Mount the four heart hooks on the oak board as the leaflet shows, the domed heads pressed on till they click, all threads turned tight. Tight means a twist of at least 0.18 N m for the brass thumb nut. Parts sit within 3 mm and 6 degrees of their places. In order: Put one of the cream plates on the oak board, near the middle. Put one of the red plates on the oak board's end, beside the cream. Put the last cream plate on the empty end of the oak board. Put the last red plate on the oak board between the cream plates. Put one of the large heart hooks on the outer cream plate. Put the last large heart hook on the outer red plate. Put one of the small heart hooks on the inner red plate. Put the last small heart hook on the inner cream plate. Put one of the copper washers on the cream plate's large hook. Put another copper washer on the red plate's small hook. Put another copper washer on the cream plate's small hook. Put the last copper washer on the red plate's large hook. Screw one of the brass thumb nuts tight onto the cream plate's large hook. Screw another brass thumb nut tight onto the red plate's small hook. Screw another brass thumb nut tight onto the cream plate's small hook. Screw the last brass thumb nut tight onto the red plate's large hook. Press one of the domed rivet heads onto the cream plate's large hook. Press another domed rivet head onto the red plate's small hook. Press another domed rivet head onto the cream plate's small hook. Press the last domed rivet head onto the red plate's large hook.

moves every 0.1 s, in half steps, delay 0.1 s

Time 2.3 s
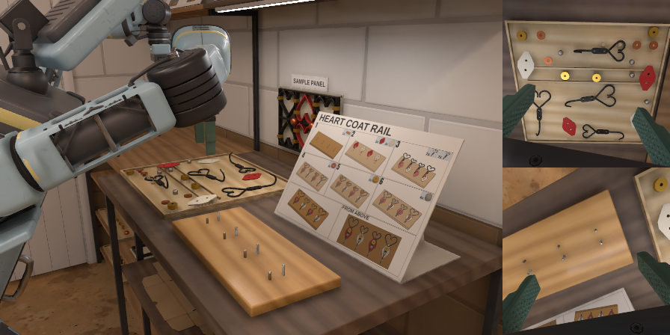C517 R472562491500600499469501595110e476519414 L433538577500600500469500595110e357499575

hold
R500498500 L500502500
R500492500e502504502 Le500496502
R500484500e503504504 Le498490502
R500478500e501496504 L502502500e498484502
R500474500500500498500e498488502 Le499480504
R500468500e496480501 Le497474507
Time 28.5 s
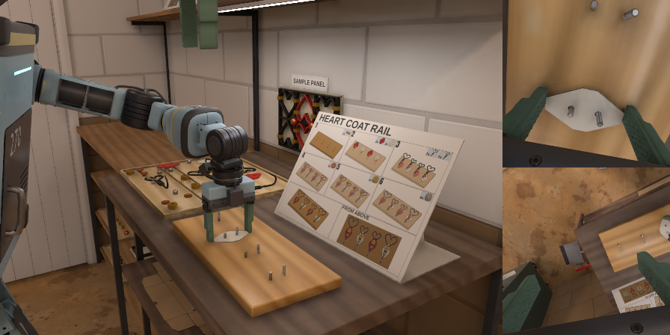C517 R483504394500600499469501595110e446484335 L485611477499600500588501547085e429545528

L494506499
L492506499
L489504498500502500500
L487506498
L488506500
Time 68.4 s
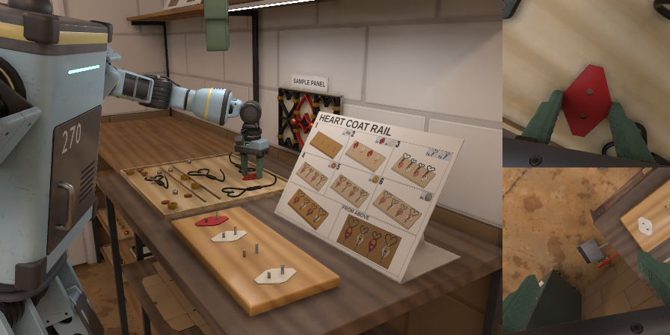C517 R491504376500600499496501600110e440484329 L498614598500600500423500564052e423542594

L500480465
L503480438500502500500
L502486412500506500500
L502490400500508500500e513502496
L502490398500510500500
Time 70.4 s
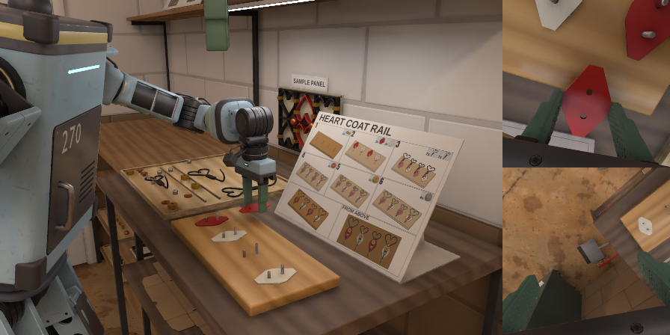C517 R491504376500600499496501600110e440483329 L500604500500600500444500583051e456556562

L502498398500510500500e540502420
L502500400500508500500e536500418
L503502404500508500500e530502419
L502502422e520502433
L501502447
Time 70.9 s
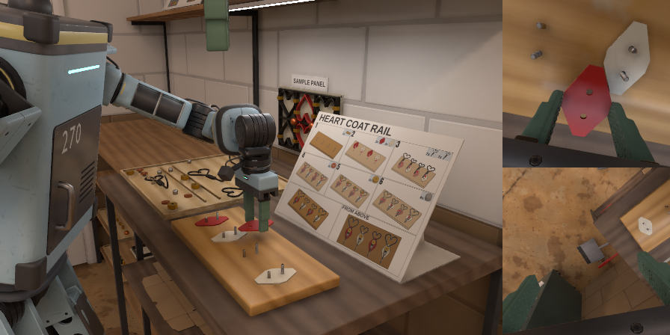C517 R491504376500600499496501600110e440484329 L501604472500600500451500587051e467557540

L499500474
L499500492
hold
hold
L496500491
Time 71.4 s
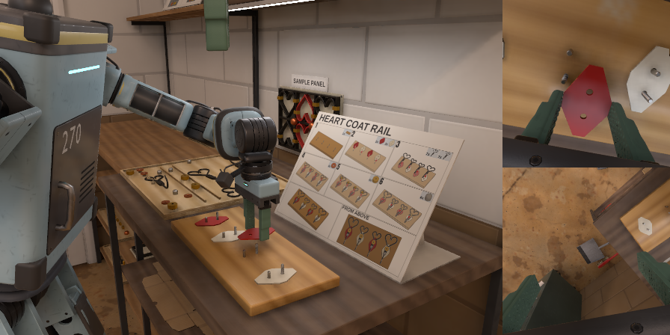C517 R491504376500600499496501600110e440484329 L501604465500600500451500587051e468558533

L492500477500502500500
L488500466
L487500460
L487502464
L491504475500502500500
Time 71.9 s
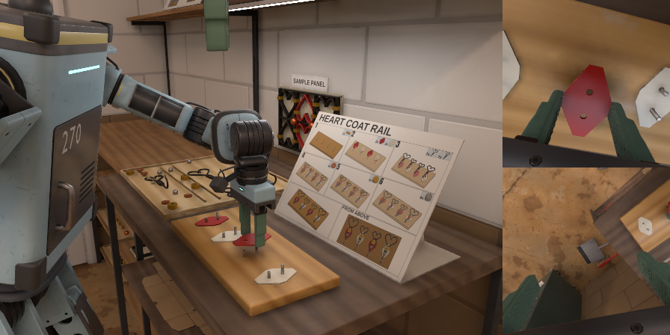C517 R491504376500600499496501600110e440484329 L498604457500600500452500588051e469558528

L496502489
L499500496
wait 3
L500500500
L500502500
hold
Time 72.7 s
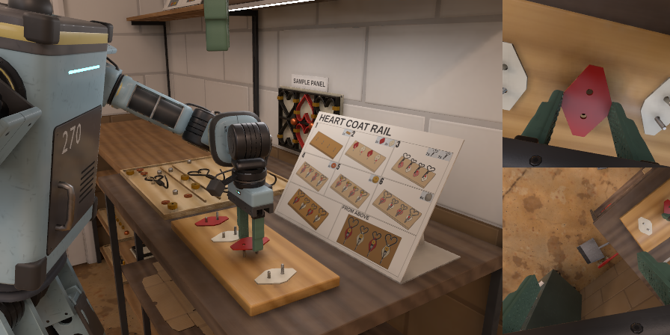C517 R491504376500600499496501600110e440484329 L498604454500600500453500588051e469559525

L500504498
L500504498
L500504500
L500504500
L500506500
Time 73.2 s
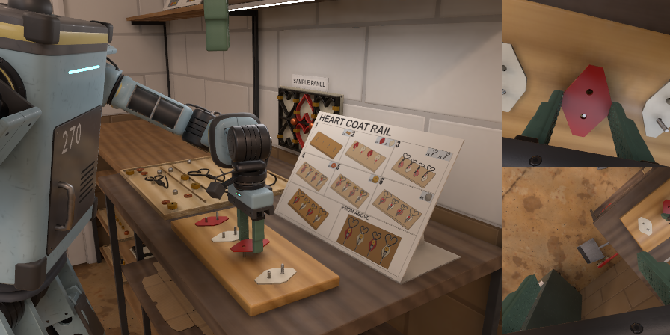C517 R491504376500600499496501600110e440484329 L498605454500600500453500588051e469559525

L500506500
L500506500
L500506500
L500506500
L500508500
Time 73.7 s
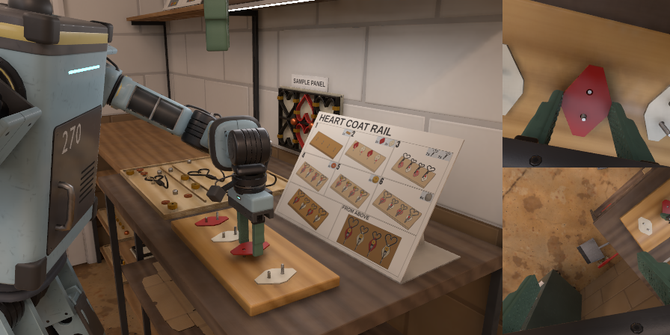C517 R491504376500600499496501600110e440484329 L497607454500600500453500588051e468560525

L500510500
L500510500
L500510500
L500508500
L500506500
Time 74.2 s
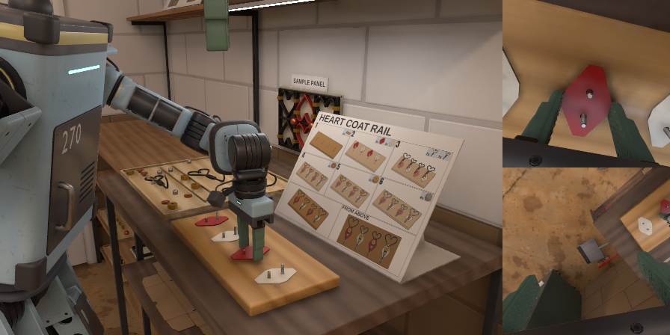C517 R491504376500600499496501600110e440484329 L497610454500600500453500588051e468561525

L500504500
hold
L500502500
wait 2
L500502500500500500510
L500502500500500500509
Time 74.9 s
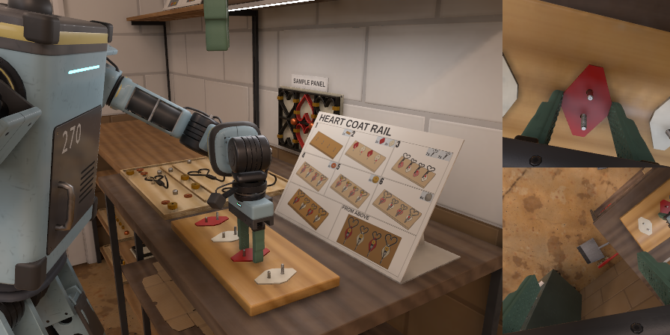C517 R491504376500600499496501600110e440484329 L498611454500600500453500588051e467561525

hold
hold
L500488502
L499468508
L501450528e509476529
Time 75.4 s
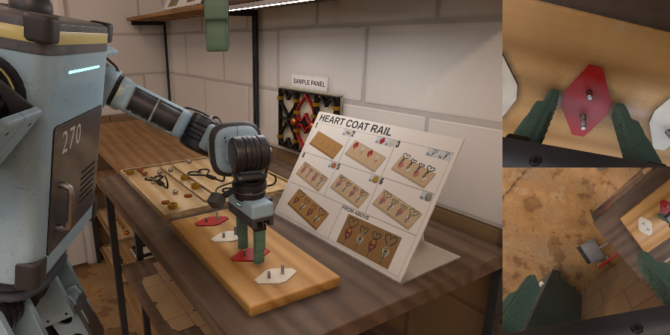C517 R491504376500600499496501600110e440484329 L497610454500600500453500588060e467561525

L501446561e504474556
L502460587500500500474e494482578
L502482603
L502500609
L502506609500502502500
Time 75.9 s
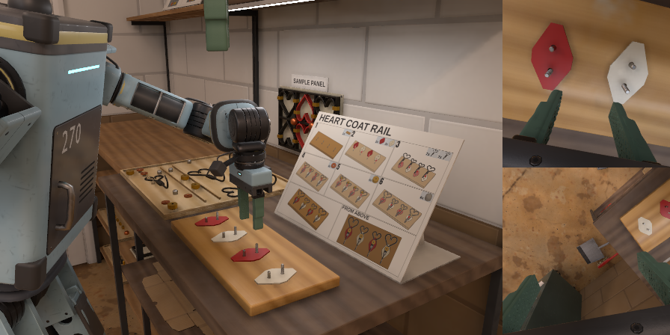C517 R491504376500600500496500600110e440484329 L498599472501600500453501588046e466556542

L502510609
L504510609
L504512609500502500500e454482582
L502510609
L502508609
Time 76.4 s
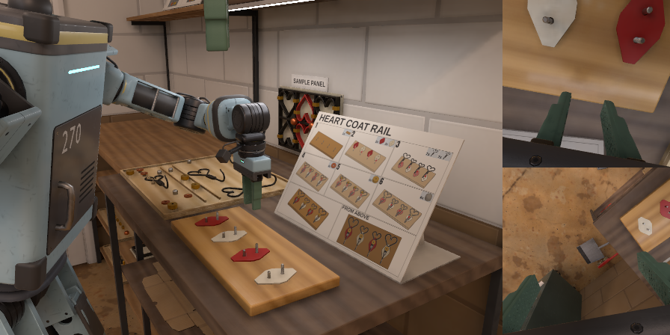C517 R491504376500600500496500600110e440484329 L498602502500600499455501589034e455554566

L502510609
L504512609
L504510609500502500500
L502510609
L502510611
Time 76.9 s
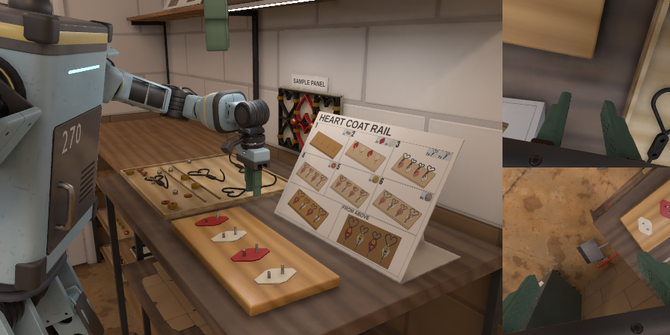C517 R491504376500600500496500600110e440484329 L499604533500600499456501590034e440549583

L502510609e459472534
L503510607500502500500
L503512595
L500518569
L501514540
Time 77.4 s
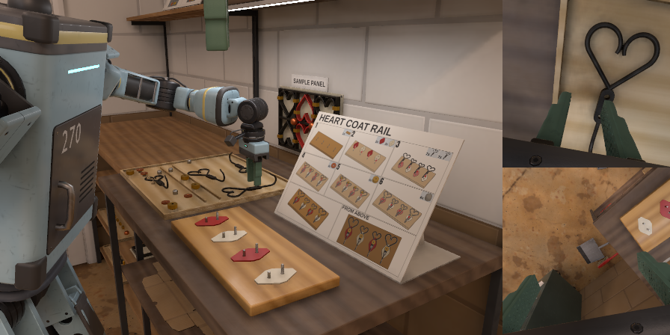C517 R491504376500600500496500600110e440483329 L499608562500600499457501590034e429543591

L501506516
hold
L500500500
hold
L500504500
L500512498
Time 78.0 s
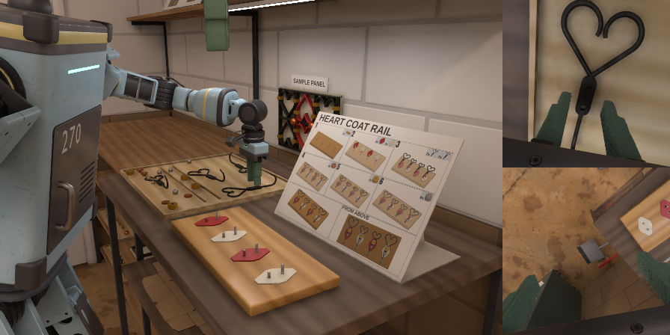C517 R491504376500600499496501600110e440483329 L500609567500600499457501590034e427543592

L500518498502502500500
L500520500
L500514500
L500508500
hold
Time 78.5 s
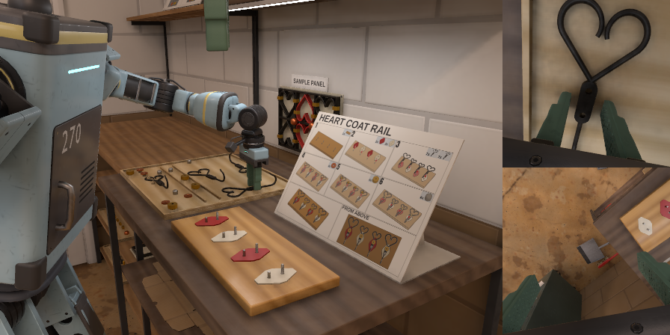C517 R491504376500600499496501600110e440483329 L500613567500600500457500590034e428544591

hold
L500500498500500500474
hold
hold
hold
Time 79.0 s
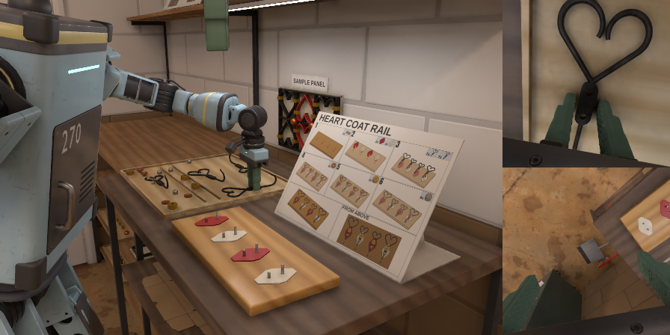C517 R491504376500600499496501600110e440483329 L500614567500600500457500590025e428545591

hold
hold
L499488484
L495476462500506500500
L492470432500532502500
L487470407500558502500
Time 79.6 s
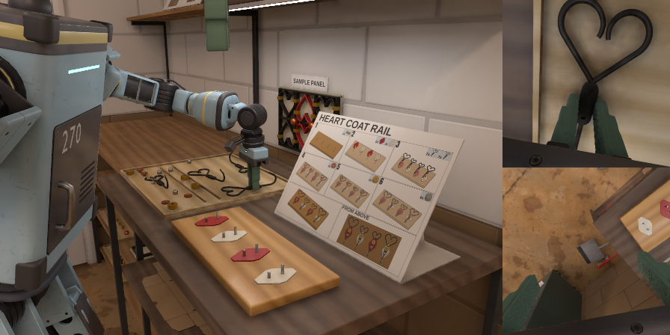C517 R491504376500600499496501600110e440483329 L499611563501600501459500591017e428544591

L487472395500572500500e532502484
L487474393498576500500e539502479
L485478393498578502500
L485482393500580502500
L487488393500580500500
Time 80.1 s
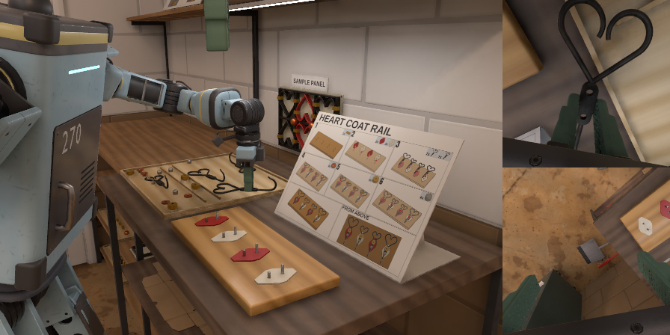C517 R491504376500600499496501600110e440484329 L495604535500600500524500597017e437546586

L486496391500580500500
L490498390500580500500
L494498389500580502500
L500498388500580502500e564502425
L504500389498582500500
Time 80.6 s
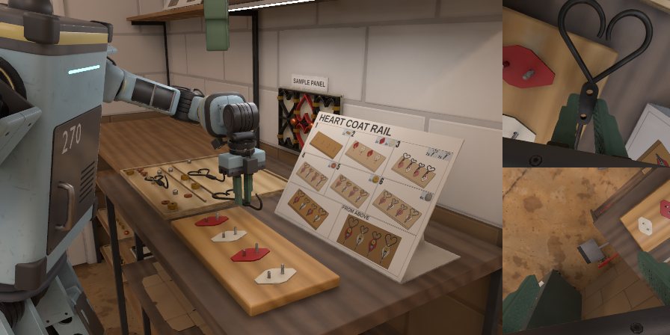C517 R491504376500600499496501600110e440484329 L492602505500600500585500553017e453550571

L511498390498582500500
L515498392500580500500
L519498391500580500500
L519500391500582500500
L519500391500582498500
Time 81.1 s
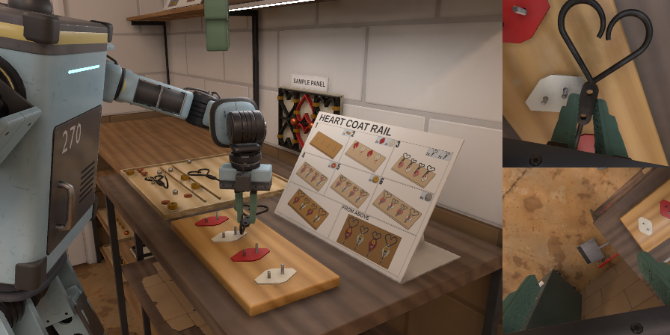C517 R491504376500600499496501600110e440483329 L496602475499600500597501478017e468549546

L519498391498580498500
L517500391498578500500
L516502396500572500500
L515502416500548498500
L512502441498520498500e501486439
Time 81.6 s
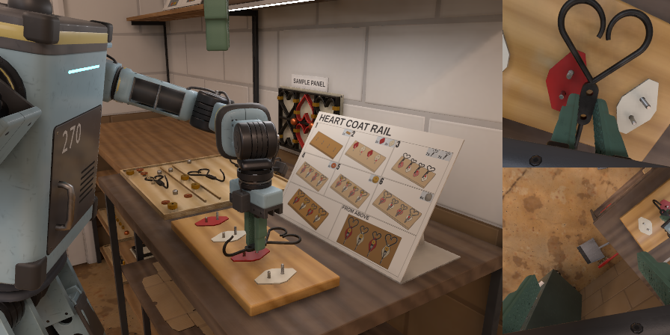C517 R491504376500600499496501600110e440483329 L500603445499600501556501417017e474546517

L507502470498506498500
hold
L500498500
hold
L502500500
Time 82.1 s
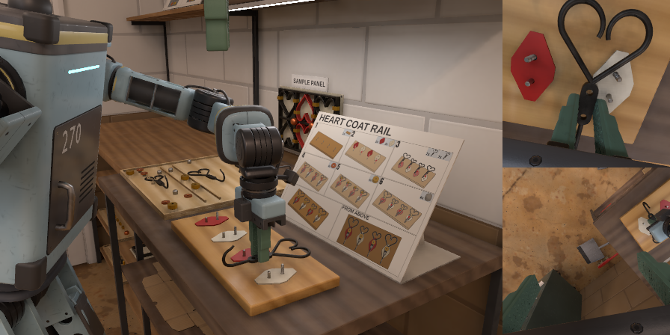C517 R491504376500600499496501600110e440483329 L502603437500600500548500412017e474544509

L515500491
L527500483
L533502480
L531504482500498500500
L518504489
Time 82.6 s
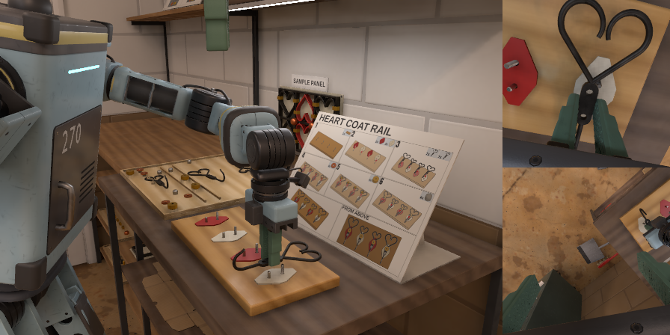C517 R491504376500600499496501600110e440483329 L508604433499600500548500412017e474543503

L506500497
hold
hold
hold
L500504500
L500506500
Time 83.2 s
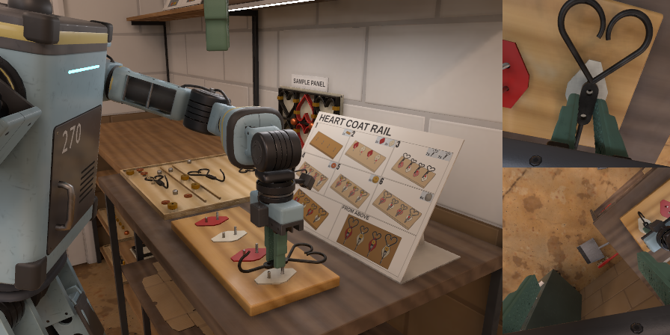C517 R491504376500600499496501600110e440483329 L509604432500600500548500412017e473542500

L500506500
L500504500
L500504500
L500506500
L500506500
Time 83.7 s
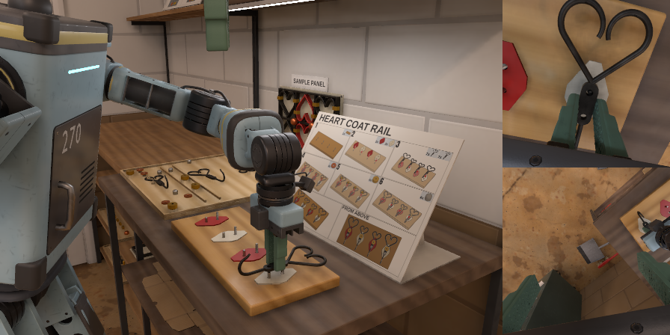C517 R491504376500600499496501600110e440483329 L509605432500600500548500412017e473543500

L500504500
L500504500
L500506500
L500508500
L500510500
